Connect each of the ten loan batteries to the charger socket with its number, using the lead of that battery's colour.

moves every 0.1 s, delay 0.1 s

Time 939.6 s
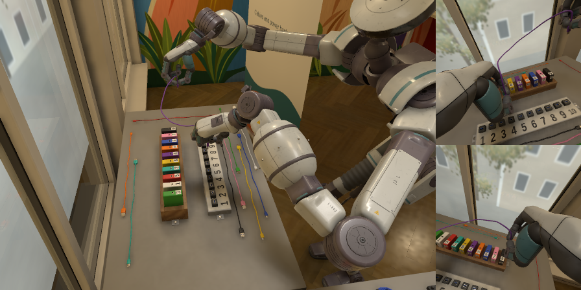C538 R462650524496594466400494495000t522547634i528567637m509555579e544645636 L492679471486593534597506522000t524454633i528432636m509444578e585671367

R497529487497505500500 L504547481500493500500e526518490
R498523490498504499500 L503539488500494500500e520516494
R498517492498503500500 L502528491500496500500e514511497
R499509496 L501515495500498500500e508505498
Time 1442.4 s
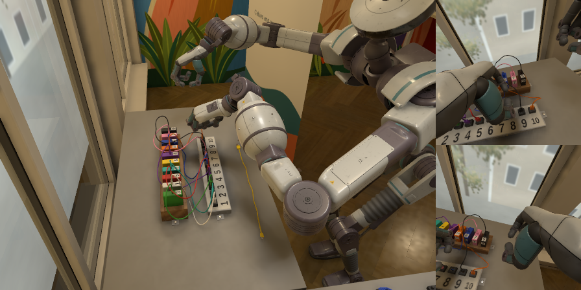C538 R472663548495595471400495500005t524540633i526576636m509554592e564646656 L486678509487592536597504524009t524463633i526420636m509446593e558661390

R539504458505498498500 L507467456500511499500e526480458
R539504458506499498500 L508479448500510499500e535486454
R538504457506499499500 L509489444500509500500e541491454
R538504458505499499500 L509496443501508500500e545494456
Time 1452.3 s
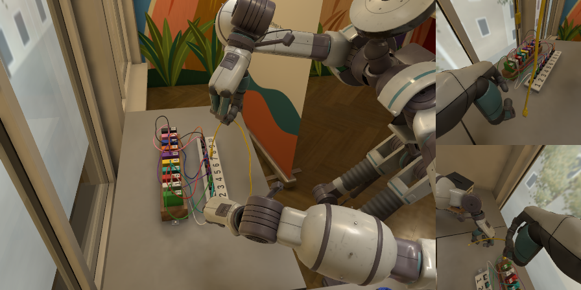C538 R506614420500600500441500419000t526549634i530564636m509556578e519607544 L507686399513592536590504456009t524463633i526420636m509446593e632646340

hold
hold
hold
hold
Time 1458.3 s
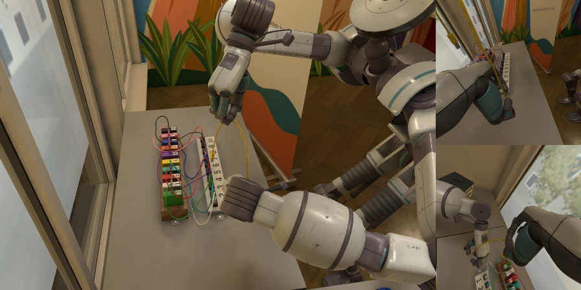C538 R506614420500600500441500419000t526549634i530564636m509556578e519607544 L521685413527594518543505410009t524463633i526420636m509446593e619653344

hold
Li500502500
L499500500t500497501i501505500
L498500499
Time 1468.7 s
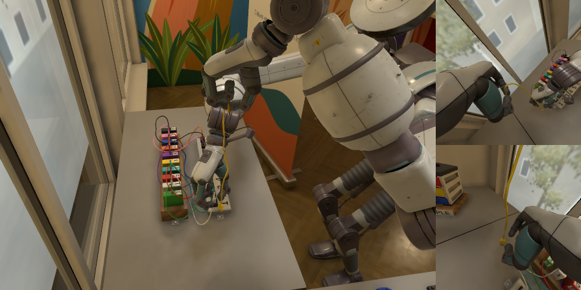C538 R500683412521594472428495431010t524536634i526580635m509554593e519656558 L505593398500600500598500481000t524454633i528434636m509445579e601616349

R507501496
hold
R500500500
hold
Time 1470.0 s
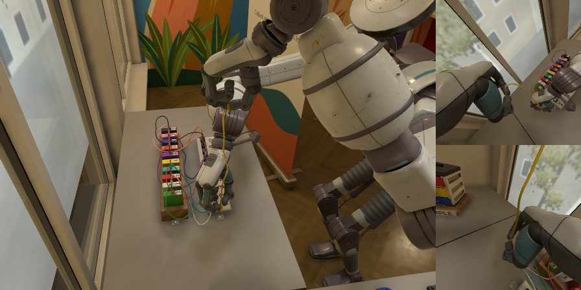C538 R502684410521594472428495431000t524543633i528570635m509554593e520657557 L505593398500600500598500481000t524454633i528434636m509445579e601616349

Rt500500501i500499500
Rt501507496i501493495m500500498
Rt502516491i503485490m500499496
Rt504524486i505478485
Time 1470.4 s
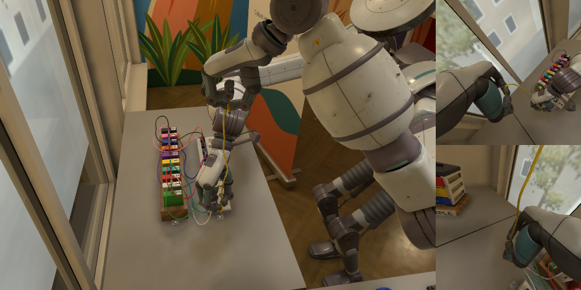C538 R502684410521594472428495431000t524545633i527568635m509554592e520657557 L505593398500600500598500481000t524454633i528434636m509445579e601616349

Rm500500496
Ri504478485m500500496
Rt504524486i505477484m500500496
Rm500500496
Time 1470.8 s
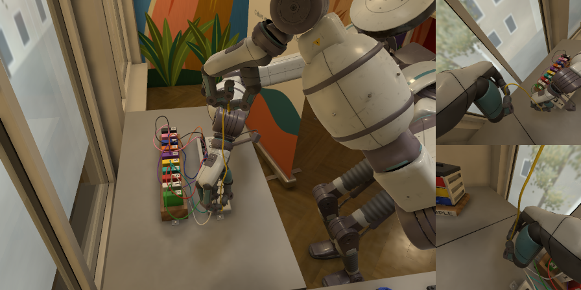C538 R502684410521594472428495431000t524545633i528567636m509554586e520657557 L505593398500600500598500481000t524454633i528434636m509445579e601616349

Rm500500496
hold
R499498501t504525485m500500496 L499501501
R498486509500503500500 L495505508502498500500
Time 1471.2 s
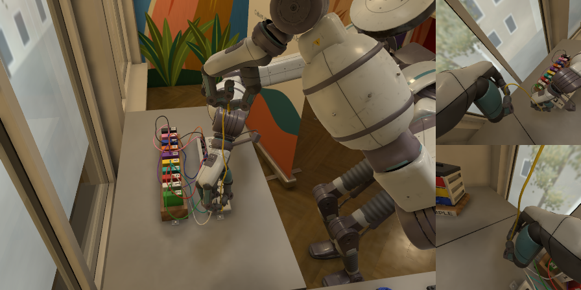C538 R502684410521594472428495431000t523545633i527567636m509554582e520657557 L505593398500600500598500481000t524454633i528434636m509445579e600617349

R498473520500507500500e496485517 L490511517503496500500
R496467533500511500500i506476483m500502499e496482527 L485516524504494501500e493505503
R494468542500512500500e498485534 L483519528505493501500
R493475548499511500500e500488540 L482521529506493501500
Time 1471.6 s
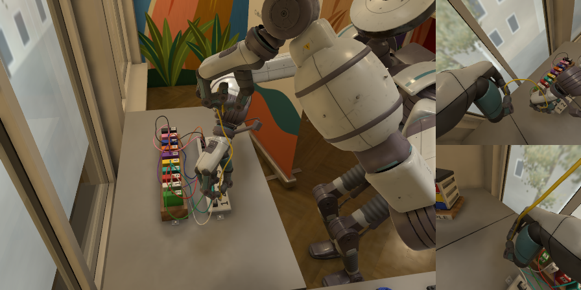C538 R500673420517594469420495440000t523546634i527567636m509555579e518651567 L500598405499600505599501487000t524454633i528434636m509445579e597619350

R493484552500511499500 L482523529506493502500
R492492555500510499500 L482525528505493502500
R491497555500509500500 L482525527505493501500
R491500556501508500500e512499549 L483527527505493501500
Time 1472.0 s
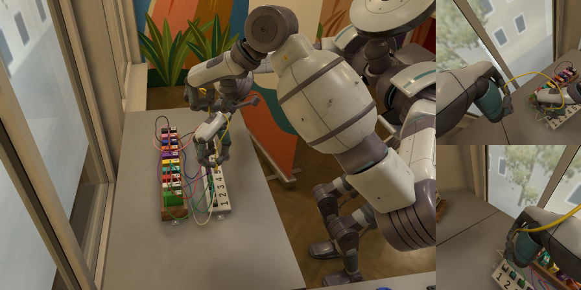C538 R497666442512593466412494453000t523546634i527567636m509556579e521650587 L493608418496599512600504498000t524454633i528434636m509445579e592624353

R492500556501508499500e514497549 L484528526505493502500
R492500556500508499500e516497548 L485529525505493502500
R492502556500508499500e519500548 L485529524505494501500
R492501556500508500500e521500546 L485530524505494501500
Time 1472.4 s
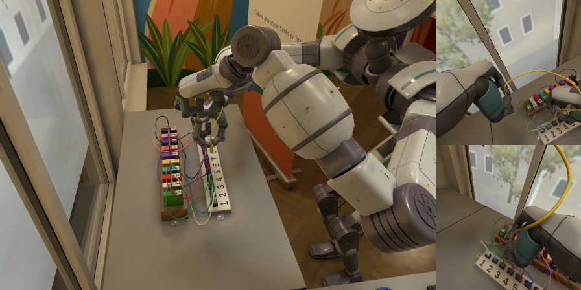C538 R493667466508593464407494464000t523546634i527567636m509556579e528650608 L486620429493598519599505509000t524454633i528434636m509445579e588630355

R492500556500509500500e523498546 L485531523505494501500
R492502555501509499500e524497544 L486533522504494501500
R492504554501508499500e526497542 L487532521504495502500
R492512552500509500500e528501540 L488534520504495501500
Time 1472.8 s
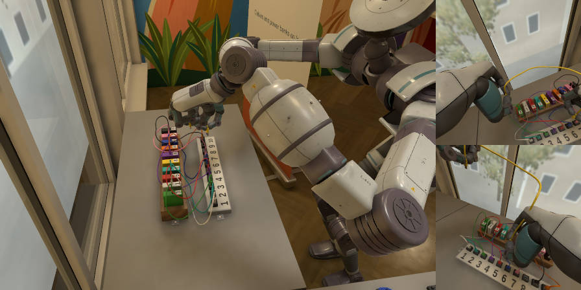C538 R489667489504593463403495476000t523546634i527567636m509556579e538649627 L479633439490596525598506518000t524454633i528434636m509445579e584637358

R492521550500510500500e530505538 L488536519504494501500
R494533542500509500500e528509530 L488535519504495501500
R495540534500509500500e525513524 L488534518503496501500
R497547525500508499500e521517517 L490532516503496501500
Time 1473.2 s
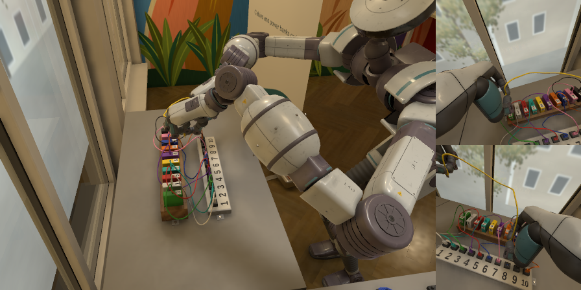C538 R486677509498593463401494490000t523546634i527567636m509556579e550653641 L474648448487595530597505525000t524454633i528434636m509445579e581645362

R497545518500507500500e517516512 L491527514503496501500
R498538513500506500500 L493522511502497501500
R499528509500505500500 L495517508501498501500
R500515505 L498509504
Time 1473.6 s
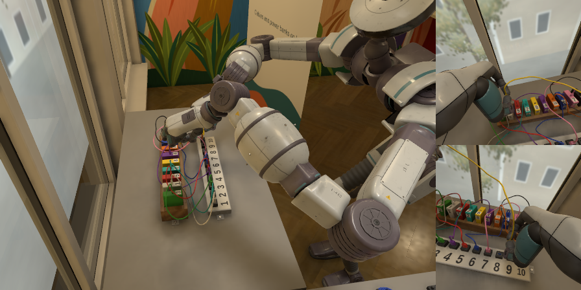C538 R485695516495593463400495500000t523546634i527567636m509556579e556659645 L470659453484593532595505530000t524454633i528434636m509445579e579650364

L499502501500499500500
L500499500
hold
hold
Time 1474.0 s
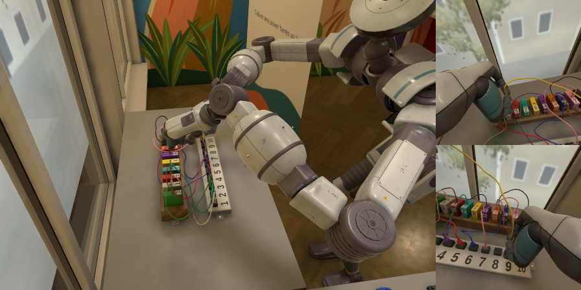C538 R485697517495593463400495501000t523546634i527567636m509556579e556659645 L470660454484593532595506531000t524454633i528434636m509445579e579651365

hold
R500501497
R501503492501500501500
R502505488
R503506486
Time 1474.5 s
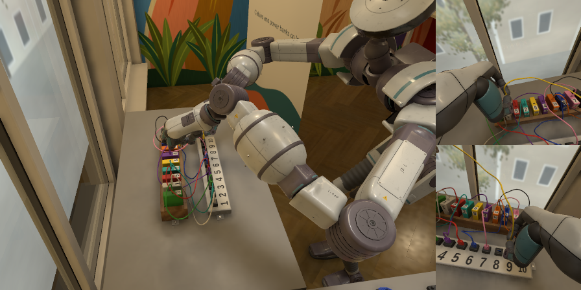C538 R485698515494593464400494501000t523546634i527567636m509556579e554661642 L470660454484593532595506531000t524454633i528434636m509445579e579651365

R502506489
R501507492
R501507496
R501507498
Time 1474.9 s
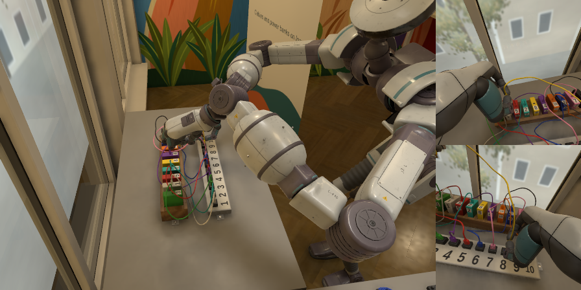C538 R486701511494593464400494501000t523546634i527567636m509556579e553664640 L470660454484593532595506531000t524454633i528434636m509445579e579651365

R500507499
R500507500
R500507500
R500506500
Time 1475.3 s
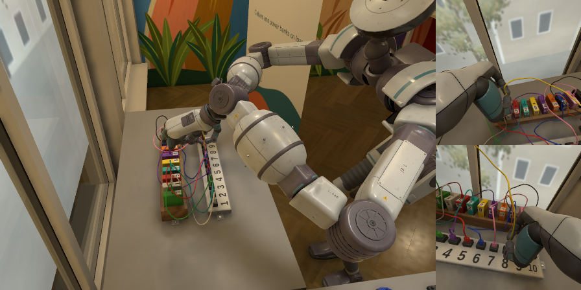C538 R486704511494593464400494501000t523546634i527567636m509556579e553665639 L470660454484593532595506531000t524454633i528434636m509445579e579651365

R500505500
R500504500 Lt504477487i505523483m500499499
R500503500
R500503500
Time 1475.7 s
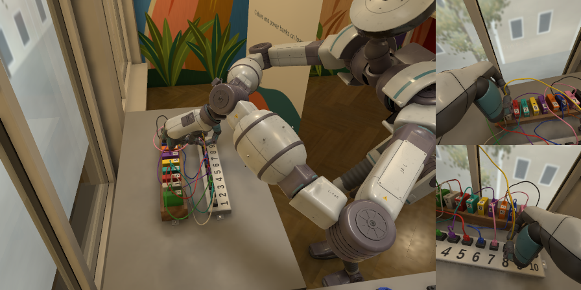C538 R486705511494593464400494501000t523546634i527567636m509556579e554666639 L470660454484593532595506531000t524454633i528434636m509444579e579651365

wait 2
R500502500
R500503500
R499504500
R499504500
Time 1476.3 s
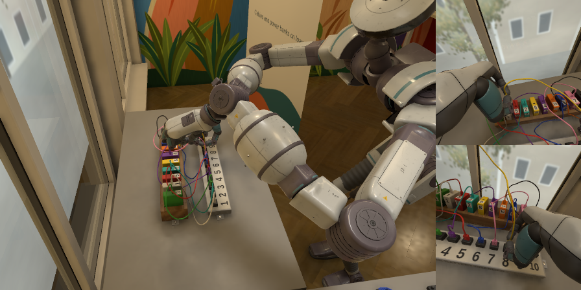C538 R486706511494593464400494501000t523546634i527567636m509556579e554666639 L470660454484593532595506531000t524454633i528434636m509444579e579651365

R500504500
hold
hold
R499504500
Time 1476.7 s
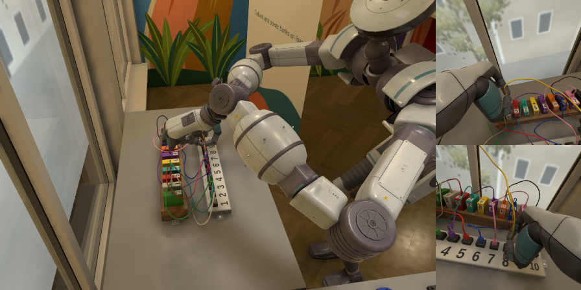C538 R486706511494593464400494501000t523546633i527567636m509556579e554666639 L470660454484593532595506531000t524454633i528434636m509444579e579651365

hold
hold
R500504500
Rt505526484i506475482
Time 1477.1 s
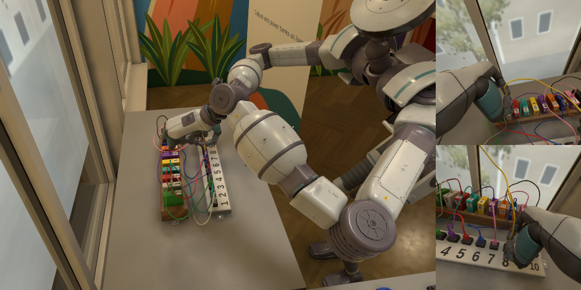C538 R486706511494593464400494501000t523546633i527567636m509556579e554666639 L470660454484593532595506531000t524454633i528434636m509444579e579651365

R500506500
R500508500
R499508500
R499508500
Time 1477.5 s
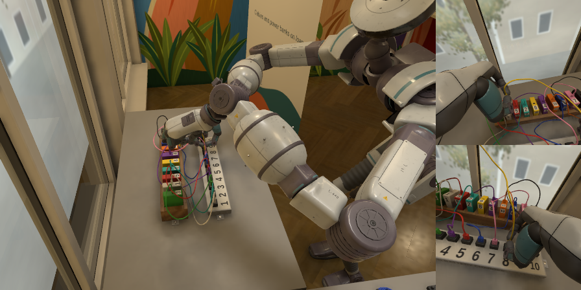C538 R486707511494593464400493501000t523546633i527567636m509556579e554667639 L470660454484593532595506531000t524454633i528434636m509444579e579651365

R499510500
R499511500
hold
hold
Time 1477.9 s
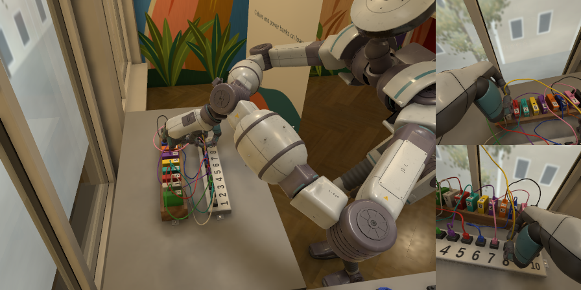C538 R486708511494593464400493501000t523546633i527567636m509556579e554667639 L470660454484593532595506531000t524454633i528434636m509444579e579651365

hold
hold
hold
R499503500
R500500500t504519489i504482487m500499503
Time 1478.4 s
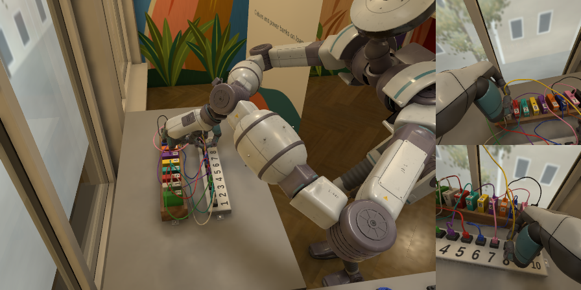C538 R486708511494593464400494501000t523546633i527567637m509556579e554668639 L470660454484593532595506531000t524454633i528434636m509444579e579651365

Rt502505496i501497495m500500507
Rt501495500i499508499m500499512
Rt501493500i499511499m500498510
R499497501t500492501i498511501m500500503
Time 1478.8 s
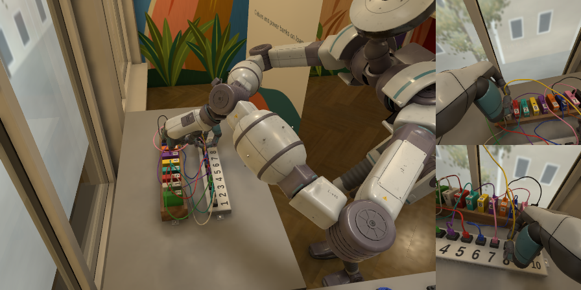C538 R486708511494593464400494501001t524542633i527573635m509554590e554668639 L470660454484593532595506531000t524454633i528434636m509444579e579651365

R498486505t500496500i499505500m500500503
R497472509t500499500i500501500
R495458512i500499500e498477509
R493450512e496473508 L499501502e500498500
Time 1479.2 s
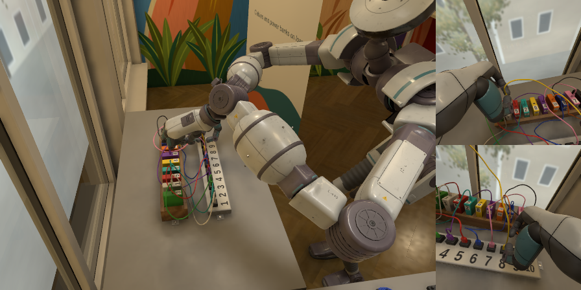C538 R485698514494593464400494501007t524539633i526578635m509554593e554662642 L470660454484593532595505531000t524454633i528434636m509444579e579651365

R489446509i500499500e493473503 L491506509e493500506
R484446506e490476498 L482513518501500500500e485506515
R476449505e487478494 L478526525e482513519
R469453505e485480491 L479534526e484517520
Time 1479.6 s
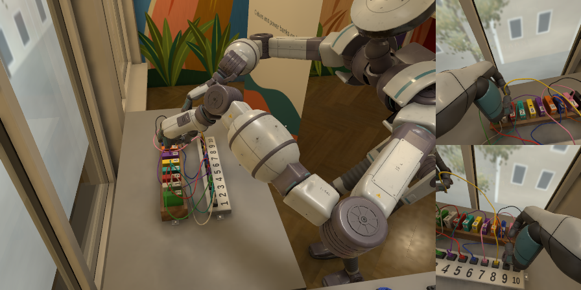C538 R478675517494593464400494501007t524539633i526578635m509554593e550652641 L464665461484593533595505531000t524454633i528434636m509444579e573653370

R462459506e485483489 L485539522e489519517
R457465506e484486486 L491539517e495519512
R452471506e484488484 L495532511
R449476507e484490483 L498525507
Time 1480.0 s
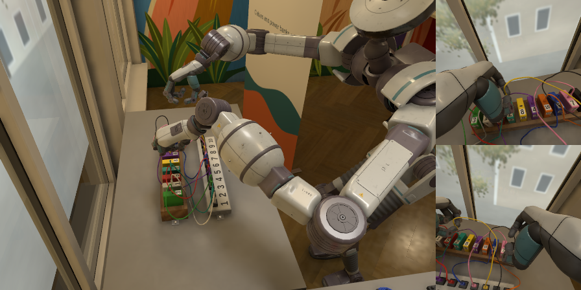C538 R460660519495593464400495501007t524539633i526578635m509554593e543645636 L459681468485593533595505531000t524454633i528434636m509444579e570660376

R447479508e483491480 L499513503
R447481508e483491479 L500506501
R448481508500501501500e483490478
R452483507e484490478
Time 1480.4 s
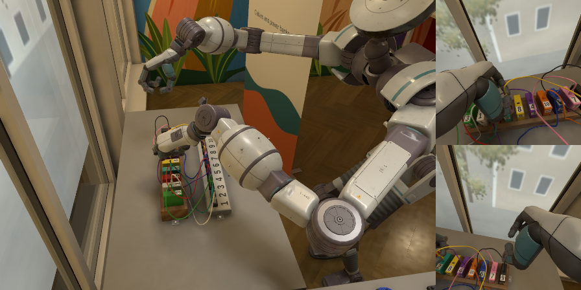C538 R438651523495593464400495501007t524539633i526578635m509554593e536641626 L459685469484593533595505531000t524454633i528434636m509444579e570662376

R460486506e486491480
R469489504e490492485
R483495503e495497492
hold
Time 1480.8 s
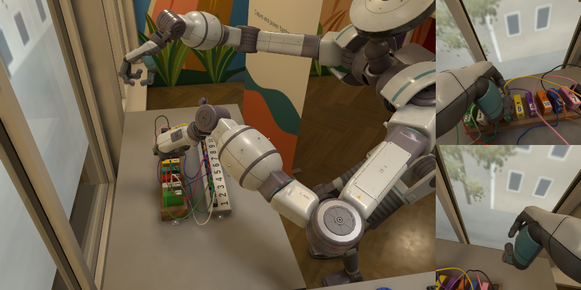C538 R425646524495593464400495501007t524539633i526578635m509554593e531637619 L459685469484593533595505531000t524454633i528434636m509444579e570662376

hold
hold
L500500501
L499503505500500501500
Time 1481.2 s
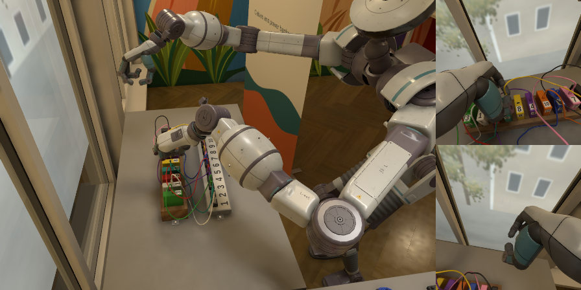C538 R425646525494593464400494501007t524539633i526578635m509554593e532638620 L459684469484593533595505531000t524454633i528434636m509444579e570662376

L498505510499499501500
L497507513
L497507513
L498508510
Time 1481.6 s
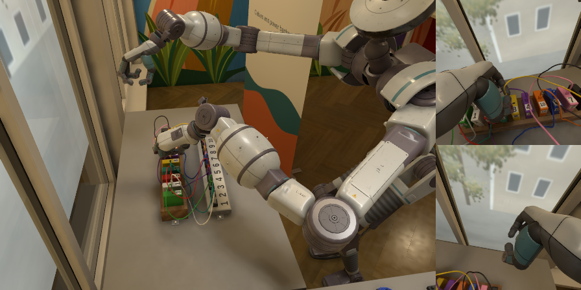C538 R425647525494593464400494501007t524539633i526578635m509554593e532638620 L458687474483593532595506532000t524454633i528434636m509444579e568664380

L499508506
L499508502t504476485
L500508501
L500508501
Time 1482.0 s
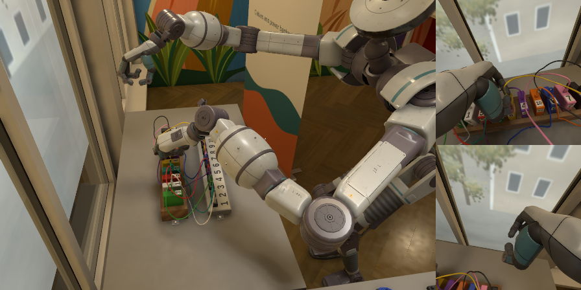C538 R425647524494593464400494501007t524539633i526578635m509554593e532638620 L457690475483593532595506532000t524454633i528434636m509444579e567666381

L500508501
L500508500
L500507500
L500506500
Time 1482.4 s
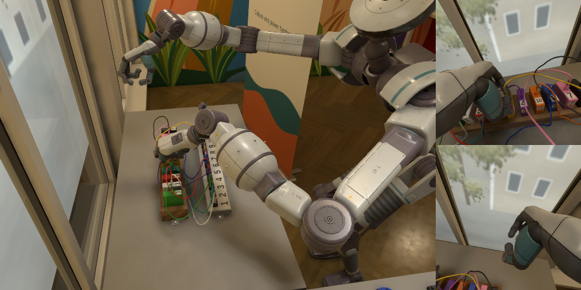C538 R425646525494593464400494501007t524539633i526578635m509554593e532638620 L457693476483593532595507532000t524454633i528434636m509444579e568667381

hold
L500505500
R498501500
hold
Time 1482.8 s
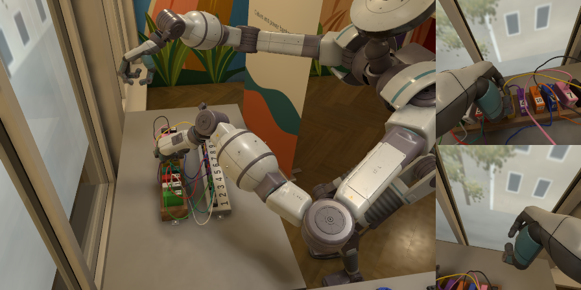C538 R425646525494593464400494501007t524539633i526578635m509554593e532638620 L457693476483593532595507532000t524454633i528434636m509444579e568668381

L500504500
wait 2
L500505500
L500506500
L500507500
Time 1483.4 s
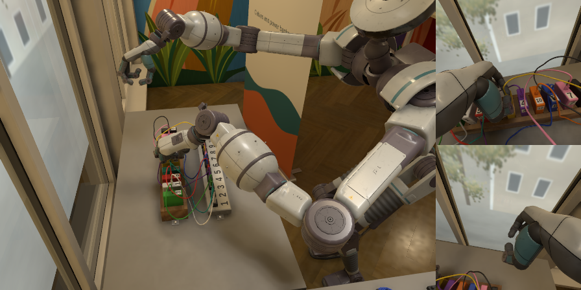C538 R425646525494593464400494501007t524539633i526578635m509554593e532638620 L457693476482593532595507532000t524454633i528434636m509444579e568668381

hold
hold
L499508500
hold
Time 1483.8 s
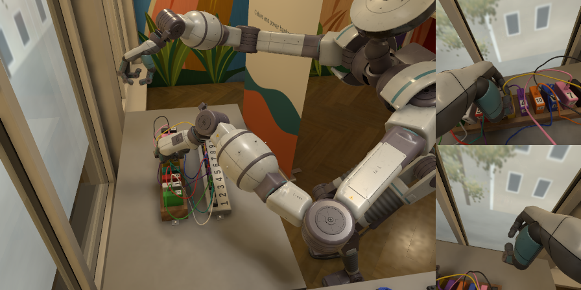C538 R425646525494593464400494501007t524539633i526578635m509554593e531638620 L457693476482593532594507532000t525454633i528434636m509444579e568668381

hold
hold
L500509500t504475485i505524483
L500511500
L500512500
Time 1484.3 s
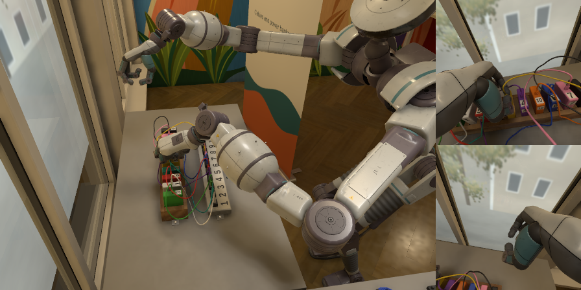C538 R425646525494593464400494501007t524539633i526578635m509554593e531638620 L457693475482593532594507532000t524454633i528433636m509444579e568668381

L500513501
L499513501
Lt505475485i505525482
hold
